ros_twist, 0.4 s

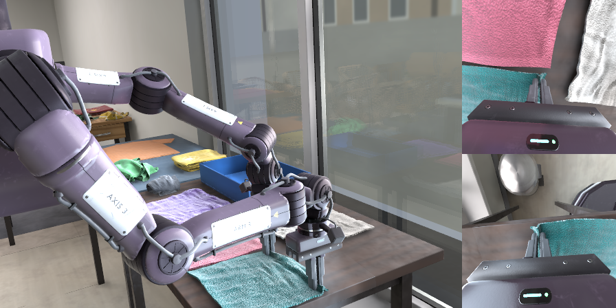R 584 -112 16, 1 0 -100, -100 0 -1, 4. L 585 86 16, 0 0 -100, 100 0 0, 4. Base. Camera 57 -850 544, 42 87 -25, 89 -45 -8

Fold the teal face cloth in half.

right_twist: {linear: {x: -0.047, y: 0.001, z: 0.070}, angular: {x: 0.00, y: 0.00, z: 0.00}}
right_gripper: {position: 0.000}
left_twist: {linear: {x: -0.048, y: 0.003, z: 0.070}, angular: {x: 0.00, y: 0.00, z: 0.00}}
left_gripper: {position: 0.000}
cmd_vel: {linear: {x: 0.000, y: 0.000}, angular: {z: 0.000}}
